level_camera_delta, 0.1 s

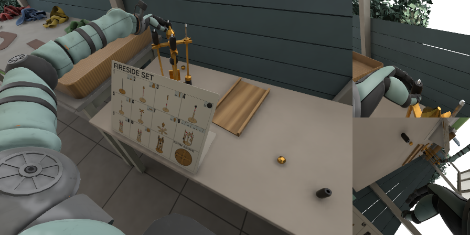R 572 369 11, 73 1 69, -69 5 73, 16, tips 13 25 105, 20 54 105, 6 53 105. L -64 296 677, 83 53 15, 17 1 -99, 21, tips 13 -23 104, 18 -56 106, 4 -55 105. Base. Head 32 44. Camera 598, -7 79 61, 100 9 0

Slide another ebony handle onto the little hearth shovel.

R500500500500500500499t500500500i500500500m500500500 L500500500500500500508t500505500i500495500m500494500 B500500500 E499500
